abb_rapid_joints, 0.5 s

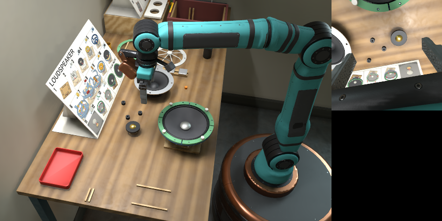R joints -13 1 91 0 89 13, 648 135 1040, 0 0 -100, 0 100 0, 110. Base. Camera 448 965 1848, 11 -67 -73, -98 -18 3
MoveAbsJ [-12.9,0.6,90.8,-0.1,88.6,12.9], vmax, fine, tool0;
g_MoveTo 110.0;
Set_base [0.0,0.0,0.0];

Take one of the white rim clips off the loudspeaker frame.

MoveAbsJ [-18.4,-2.5,96.2,0.1,85.9,18.4], vmax, fine, tool0;
g_MoveTo 44.4;
